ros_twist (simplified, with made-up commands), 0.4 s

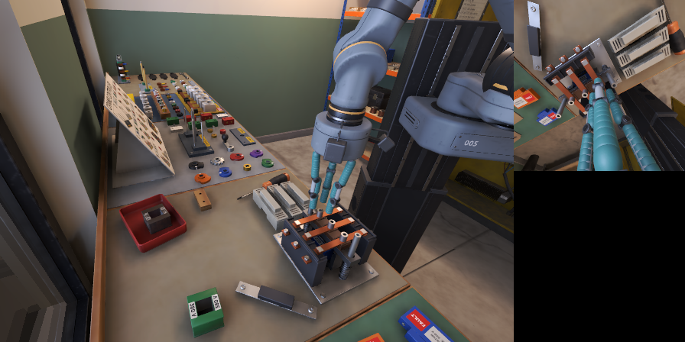R 252 -317 985, -1 -1 -100, -68 -73 2, 26. Base. Camera 712 -408 1345, -83 -11 -54, -16 99 4

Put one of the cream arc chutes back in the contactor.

twist: {linear: {x: -0.052, y: -0.069, z: 0.076}, angular: {x: 0.01, y: -0.02, z: -0.40}}
gripper: {position: 0.035}
cmd_vel: {linear: {x: 0.000, y: 0.000}, angular: {z: 0.000}}
